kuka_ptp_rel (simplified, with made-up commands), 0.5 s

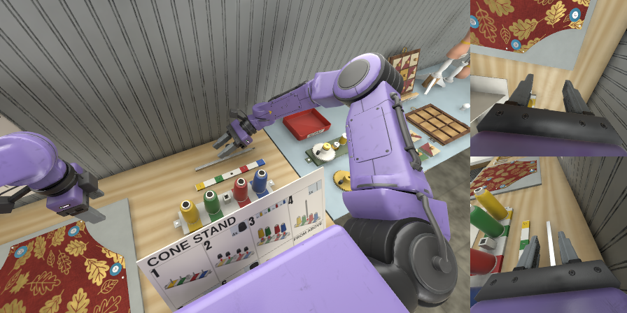R joints 114 34 20 84 45 -64 68, 539 -163 71, 0 85 -53, 100 0 0, 38. L joints 141 47 39 120 -42 -80 -14, 430 208 172, 0 0 -100, 100 0 0, 59. Torso joints 709. Base. Head -25 54. Camera 117 -31 635, 53 -25 -81, -42 -91 0

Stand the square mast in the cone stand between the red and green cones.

R: PTP_REL {A1 -0.62, A2 -0.06, A3 0.17, A4 -0.43, A5 0.06, A6 -0.04, A7 -0.23}
L: PTP_REL {A1 -0.04, A2 -0.05, A3 0.02, A4 -0.06, A5 0.02, A6 0.00, A7 -0.02}
